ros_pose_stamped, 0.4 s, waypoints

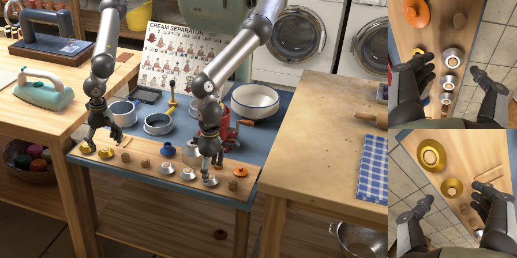R 687 -205 61, -2 0 -100, -91 42 2, 77, tips 0 -48 145, 23 45 146, 0 47 147, -23 46 146. L 688 204 59, -3 1 -100, 100 6 -2, 71, tips 0 45 144, 23 -43 147, 0 -44 146, -23 -43 146. Base. Camera 1735 573 1010, -76 -31 -58, -37 93 -1
right_pose: {position: {x: 0.6874, y: -0.2048, z: 0.0607}, orientation: {x: 0.537, y: -0.844, z: -0.006, w: 0.008}}
right_gripper: {position: 0.0766}
right_thumb: {thumb_x: 0.0000, thumb_y: -0.0476, thumb_z: 0.1450}
right_index: {index_x: 0.0230, index_y: 0.0454, index_z: 0.1462}
right_middle: {middle_x: 0.0000, middle_y: 0.0467, middle_z: 0.1468}
right_ring: {ring_x: -0.0230, ring_y: 0.0458, ring_z: 0.1465}
left_pose: {position: {x: 0.6884, y: 0.2039, z: 0.0593}, orientation: {x: -0.685, y: -0.729, z: 0.007, w: 0.011}}
left_gripper: {position: 0.0714}
left_thumb: {thumb_x: 0.0000, thumb_y: 0.0455, thumb_z: 0.1444}
left_index: {index_x: 0.0230, index_y: -0.0434, index_z: 0.1466}
left_middle: {middle_x: 0.0000, middle_y: -0.0436, middle_z: 0.1463}
left_ring: {ring_x: -0.0230, ring_y: -0.0432, ring_z: 0.1463}
base: {forward: 0.0000, left: 0.0000, turn_left: 0.000}

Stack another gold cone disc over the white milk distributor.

right_pose: {position: {x: 0.6874, y: -0.2048, z: 0.0606}, orientation: {x: 0.536, y: -0.844, z: -0.006, w: 0.008}}
right_gripper: {position: 0.0772}
right_thumb: {thumb_x: 0.0000, thumb_y: -0.0479, thumb_z: 0.1450}
right_index: {index_x: 0.0230, index_y: 0.0457, index_z: 0.1462}
right_middle: {middle_x: 0.0000, middle_y: 0.0463, middle_z: 0.1468}
right_ring: {ring_x: -0.0230, ring_y: 0.0461, ring_z: 0.1465}
left_pose: {position: {x: 0.6897, y: 0.2052, z: 0.0210}, orientation: {x: -0.685, y: -0.729, z: 0.007, w: 0.012}}
left_gripper: {position: 0.0708}
left_thumb: {thumb_x: 0.0000, thumb_y: 0.0457, thumb_z: 0.1444}
left_index: {index_x: 0.0230, index_y: -0.0435, index_z: 0.1466}
left_middle: {middle_x: 0.0000, middle_y: -0.0440, middle_z: 0.1463}
left_ring: {ring_x: -0.0230, ring_y: -0.0436, ring_z: 0.1463}
base: {forward: 0.0001, left: 0.0001, turn_left: 0.000}
